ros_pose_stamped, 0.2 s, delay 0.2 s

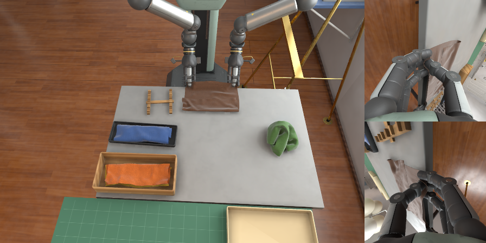R 519 -44 796, 67 4 -74, -74 -1 -67, 0, tips 0 -7 146, 23 -5 143, 0 9 148, -23 -6 144. L 515 183 798, 68 -2 -74, 74 -1 68, 0, tips 0 7 145, 23 3 143, 0 -9 148, -23 4 144. Base. Camera 1445 10 1870, -54 -6 -84, -6 100 -4
right_pose: {position: {x: 0.5189, y: -0.0437, z: 0.7963}, orientation: {x: -0.667, y: 0.653, z: -0.242, w: 0.265}}
right_gripper: {position: 0.0000}
right_thumb: {thumb_x: 0.0000, thumb_y: -0.0073, thumb_z: 0.1455}
right_index: {index_x: 0.0230, index_y: -0.0053, index_z: 0.1431}
right_middle: {middle_x: 0.0000, middle_y: 0.0092, middle_z: 0.1484}
right_ring: {ring_x: -0.0230, ring_y: -0.0056, ring_z: 0.1439}
left_pose: {position: {x: 0.5147, y: 0.1832, z: 0.7983}, orientation: {x: 0.665, y: 0.653, z: 0.250, w: 0.262}}
left_gripper: {position: 0.0000}
left_thumb: {thumb_x: 0.0000, thumb_y: 0.0074, thumb_z: 0.1455}
left_index: {index_x: 0.0230, index_y: 0.0034, index_z: 0.1428}
left_middle: {middle_x: 0.0000, middle_y: -0.0092, middle_z: 0.1483}
left_ring: {ring_x: -0.0230, ring_y: 0.0038, ring_z: 0.1444}
base: {forward: 0.0000, left: 0.0000, turn_left: 0.000}

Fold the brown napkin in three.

right_pose: {position: {x: 0.5239, y: -0.0440, z: 0.8029}, orientation: {x: -0.672, y: 0.658, z: -0.228, w: 0.253}}
right_gripper: {position: 0.0006}
right_thumb: {thumb_x: 0.0000, thumb_y: 0.0100, thumb_z: 0.1362}
right_index: {index_x: 0.0230, index_y: -0.0050, index_z: 0.1436}
right_middle: {middle_x: 0.0000, middle_y: -0.0059, middle_z: 0.1421}
right_ring: {ring_x: -0.0230, ring_y: -0.0087, ring_z: 0.1421}
left_pose: {position: {x: 0.5197, y: 0.1841, z: 0.8045}, orientation: {x: 0.670, y: 0.658, z: 0.232, w: 0.255}}
left_thumb: {thumb_x: 0.0000, thumb_y: -0.0101, thumb_z: 0.1360}
left_index: {index_x: 0.0230, index_y: 0.0041, index_z: 0.1424}
left_middle: {middle_x: 0.0000, middle_y: 0.0057, middle_z: 0.1422}
left_ring: {ring_x: -0.0230, ring_y: 0.0080, ring_z: 0.1417}
base: {forward: 0.0002, left: -0.0001, turn_left: 0.000}
